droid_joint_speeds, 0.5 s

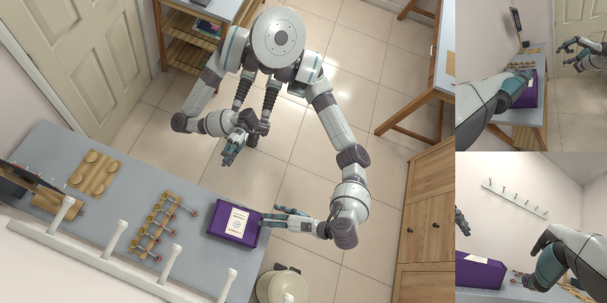R joints 82 20 -52 139 -42 -98 59, 700 -43 126, 87 -9 -48, 44 -29 85, 30, tips 21 23 153, 22 93 154, 9 54 93. L joints 125 41 -55 64 113 -99 -34, 853 272 135, -30 -14 -95, -34 94 -3, 35, tips 72 -128 91, 37 -177 120, 6 -190 126. Torso joints 194. Base. Camera 1173 -43 1285, -41 -1 -91, -29 95 12

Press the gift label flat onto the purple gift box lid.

[-0.01, 0.01, 0.00, -0.01, 0.00, 0.01, 0.01, 0.74, 0.000, 0.000, 0.000, 0.000, 0.000, 0.000, 0.000, 0.000, 0.000, -0.01, 0.20, 0.04, 0.15, 0.09, -0.08, 0.02, 0.70, 0.000, 0.000, 0.000, 0.000, 0.000, 0.000, 0.000, 0.000, 0.000, 0.003, 0.000, 0.000, 0.000]
